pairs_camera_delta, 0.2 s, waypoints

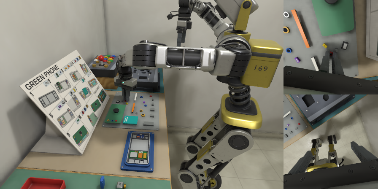R 223 -294 1034, -2 88 47, 37 -43 82, 110. L -84 23 976, -2 88 47, -86 -25 44, 9. Base. Camera 496, 2 -88 -47

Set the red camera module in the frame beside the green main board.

R: position x=+0 y=+0 z=+0 | L: position x=+0 y=-13 z=-7 grip=-9 | base forward=+0 left=+0 turn_left=+0.0
